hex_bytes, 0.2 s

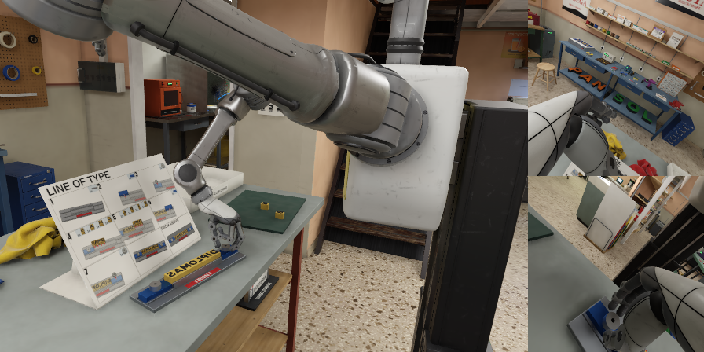R -90 495 1005, 1 100 0, 97 -1 -24, 29, tips 15 28 134, 26 74 136, 7 73 135, -11 44 72. L -270 -46 823, -18 57 80, 95 -11 29, 104, tips 9 10 133, 25 -112 135, 6 -113 135, -11 -113 131. Base. Camera 542, 1 27 96, 100 -4 0

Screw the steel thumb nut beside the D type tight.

800800800800800800C777FC82980C8007BF8008007CD80C800800800800800800800800800000800800800800800800800800800800800800800800800
